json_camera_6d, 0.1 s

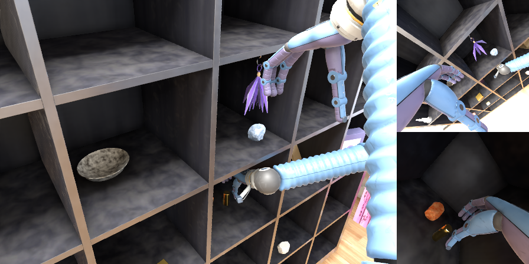R 128 221 1211, -16 61 78, -50 -73 46, 64, tips 15 2 143, 23 81 142, 6 81 142, -10 82 137. L 194 -55 549, -1 85 52, 59 42 -69, 116, tips 15 27 139, 23 -111 142, 6 -111 142, -10 -112 137. Camera 914, 1 -85 -52
{"right": {"position": [0.128, 0.221, 1.211], "rotation": [-0.848, 0.318, -0.424, -0.504, -0.730, 0.462], "gripper": 0.064, "thumb": [0.015, 0.002, 0.143], "index": [0.023, 0.081, 0.142], "middle": [0.006, 0.081, 0.142], "ring": [-0.010, 0.082, 0.137]}, "left": {"position": [0.194, -0.055, 0.549], "rotation": [0.810, -0.300, 0.504, 0.587, 0.423, -0.691], "gripper": 0.116, "thumb": [0.015, 0.027, 0.139], "index": [0.023, -0.111, 0.142], "middle": [0.006, -0.111, 0.142], "ring": [-0.010, -0.112, 0.137]}}

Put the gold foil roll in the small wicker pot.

{"right": {"position": [0.122, 0.240, 1.229], "rotation": [-0.863, 0.294, -0.412, -0.477, -0.743, 0.469], "gripper": 0.055, "thumb": [0.015, 0.007, 0.144], "index": [0.023, 0.076, 0.142], "middle": [0.006, 0.076, 0.142], "ring": [-0.010, 0.077, 0.137]}, "left": {"position": [0.193, -0.055, 0.550], "rotation": [0.810, -0.299, 0.504, 0.586, 0.424, -0.690], "gripper": 0.116, "thumb": [0.015, 0.027, 0.139], "index": [0.023, -0.111, 0.142], "middle": [0.006, -0.111, 0.142], "ring": [-0.010, -0.112, 0.137]}}
